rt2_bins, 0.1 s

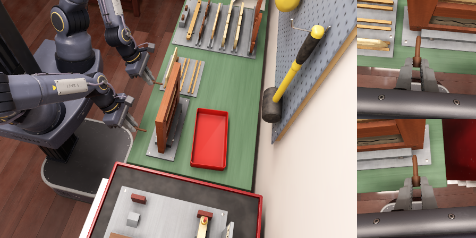R 402 -119 136, 45 0 -89, 1 -100 0, 12. L 401 99 137, 45 0 -89, 1 -100 0, 12. Base. Camera 650 -565 972, -10 52 -85, 97 23 3

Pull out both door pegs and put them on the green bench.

0 128 128 110 128 131 128 255 127 128 110 128 131 128 255 128 128 128
